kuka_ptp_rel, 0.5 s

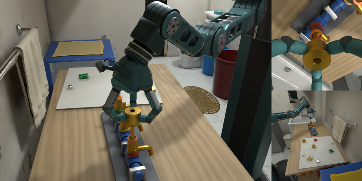R joints -18 76 42 -13 -81 -162, 709 171 165, 0 -1 -100, -100 5 0, 34, tips 0 -25 136, 22 13 136, -22 13 136. Torso joints 552. Base. Camera 968 602 504, -47 -75 -46, -85 53 0

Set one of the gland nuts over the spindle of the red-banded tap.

PTP_REL {A1 0.06, A2 -3.25, A3 1.74, A4 -0.02, A5 1.48, A6 0.31}
GRIP(19.0)
SET_middle({middle_x 0.0, middle_y 1.0, middle_z 0.0})
